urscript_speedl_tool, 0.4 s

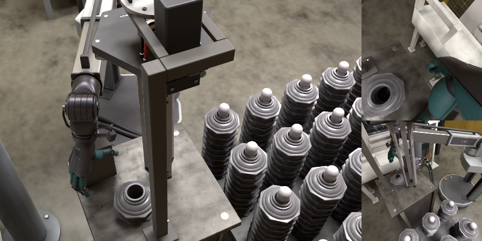R -207 995 635, 38 90 19, -56 39 -73, 93, tips 14 -22 116, 21 116 111, 4 118 115, -12 118 111, -29 112 90. Camera 1161, 1 77 64, 100 -2 0

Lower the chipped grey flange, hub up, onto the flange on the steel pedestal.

halt
